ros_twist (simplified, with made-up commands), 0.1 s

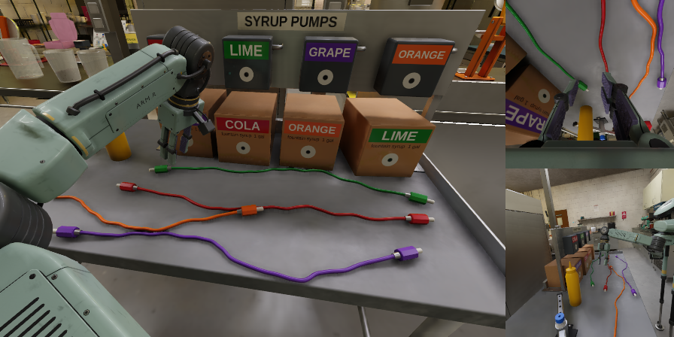R 678 334 134, 11 36 -93, -96 29 0, 40. Camera 241 22 430, 79 20 -57, 25 -97 0

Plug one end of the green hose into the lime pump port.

twist: {linear: {x: 0.069, y: 0.105, z: -0.056}, angular: {x: -0.04, y: 0.02, z: 0.68}}
gripper: {position: 0.040}
